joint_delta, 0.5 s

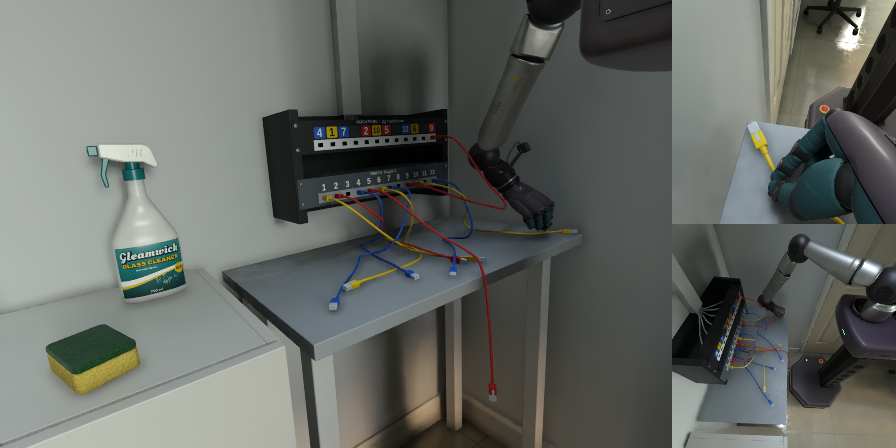R joints 37 89 15 65 123 -64 32, 414 -338 801, 6 -52 -85, -97 17 -17, 0, tips 15 40 124, 17 51 125, 6 44 68, -10 41 60, -22 41 55. Torso joints 872. Base. Camera -43 588 1031, 82 -53 -20, -56 -83 -8

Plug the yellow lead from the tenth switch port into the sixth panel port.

R504473504525502494501500t501504499i501495499m500500498r500501499l500500499
